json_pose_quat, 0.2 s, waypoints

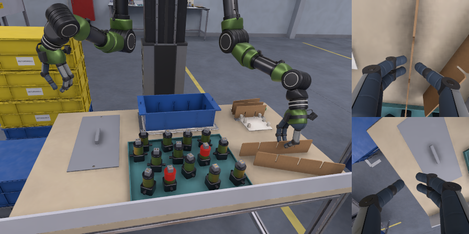R 343 -460 222, 0 0 -100, 45 89 0, 21, tips 0 -20 146, 12 18 146, -12 18 146. L 583 355 61, -8 0 -100, 99 -8 -8, 15, tips 0 17 145, 12 -15 147, -12 -15 147. Base. Camera 1150 -226 561, -83 21 -52, 22 98 5
{"right": {"position": [0.343, -0.460, 0.222], "rotation": [0.002, -0.229, -0.973, -0.001], "gripper": 0.021, "thumb": [0.000, -0.020, 0.146], "index": [0.012, 0.018, 0.146], "middle": [-0.012, 0.018, 0.146]}, "left": {"position": [0.583, 0.355, 0.061], "rotation": [0.029, -0.734, -0.678, 0.027], "gripper": 0.015, "thumb": [0.000, 0.017, 0.145], "index": [0.012, -0.015, 0.147], "middle": [-0.012, -0.015, 0.147]}, "base": [0.000, 0.000, 0.000]}

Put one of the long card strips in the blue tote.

{"right": {"gripper": 0.022, "thumb": [0.000, -0.020, 0.145], "index": [0.012, 0.018, 0.147], "middle": [-0.012, 0.018, 0.147]}, "left": {"gripper": 0.007, "thumb": [0.000, 0.013, 0.145], "index": [0.012, -0.010, 0.147], "middle": [-0.012, -0.010, 0.147]}}
